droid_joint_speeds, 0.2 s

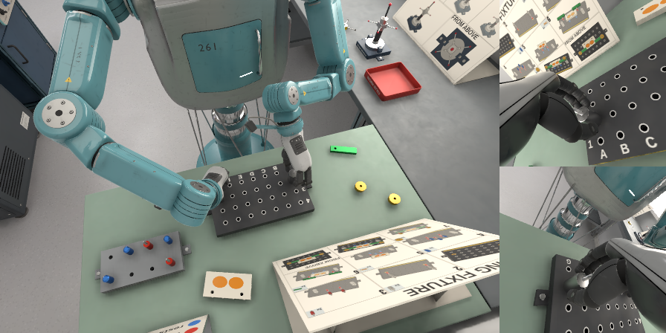R joints 81 24 -93 73 115 -84 -106, 435 -107 54, 0 1 -100, -87 50 1, 31, tips 15 24 124, 24 69 125, 7 70 125. L joints 30 18 -50 120 -5 -105 64, 435 102 54, 0 -1 -100, -96 -27 0, 31, tips 15 -24 124, 24 -70 125, 6 -69 125. Torso joints 306. Base. Camera 759 -77 719, -50 9 -86, 25 97 -4

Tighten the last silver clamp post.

[0.00, -0.04, 0.01, -0.06, 0.00, -0.08, -0.12, 0.68, 0.000, 0.000, 0.000, 0.000, 0.000, 0.000, 0.000, 0.000, 0.000, -0.01, -0.03, -0.02, -0.02, -0.09, -0.05, 0.08, 0.68, 0.000, 0.000, 0.000, 0.000, 0.000, 0.000, 0.000, 0.000, 0.000, 0.000, 0.000, 0.000, 0.00]
